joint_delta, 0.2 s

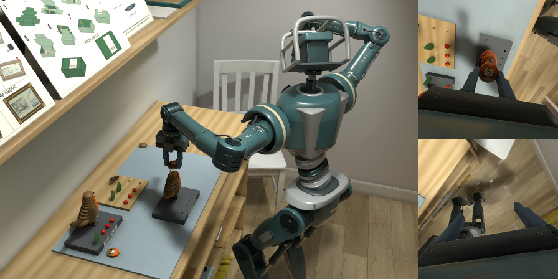R joints 4 123 30 119 -45 99 -139, 287 -302 1187, 0 0 -100, 0 -100 0, 110. L joints 60 119 -54 123 -73 91 -51, 238 484 1038, 0 0 -100, -86 -51 0, 38. Torso joints 384. Base. Camera -827 1311 1979, 62 -58 -53, -68 -74 2

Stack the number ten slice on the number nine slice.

L500502494501498494498490 B500500500
